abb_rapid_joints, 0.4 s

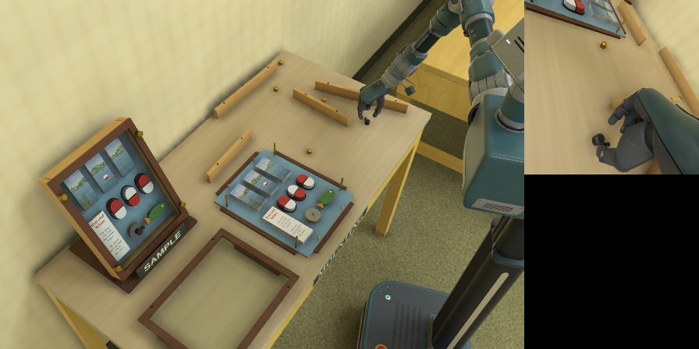R joints -43 107 -25 92 44 24 39, 348 -481 44, -1 2 -100, 89 45 0, 21, tips 15 22 125, 15 72 126, 6 43 74, -10 40 66, -21 39 59. Torso joints 777. Base. Camera 374 899 1326, 16 -61 -77, -97 -26 0
MoveAbsJ [-43.2,107.4,-25.2,92.2,43.6,24.3,39.3], vmax, fine, tool0;
g_MoveTo 20.5;
Set_thumb [15.1,21.9,124.6];
Set_index [15.2,71.6,125.6];
Set_middle [6.3,43.3,74.0];
Set_ring [-10.2,40.2,65.9];
Set_little [-21.5,38.9,59.3];
Set_torso [777.0];
Set_base [0.0,0.0,0.0];

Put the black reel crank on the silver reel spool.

MoveAbsJ [-45.9,106.0,-22.2,90.9,42.1,23.9,39.5], vmax, fine, tool0;
Set_thumb [14.5,22.1,124.6];
Set_index [14.8,71.7,125.8];
Set_middle [6.5,43.4,73.2];
Set_little [-21.2,38.9,59.4];
Set_base [-0.1,0.0,0.0];
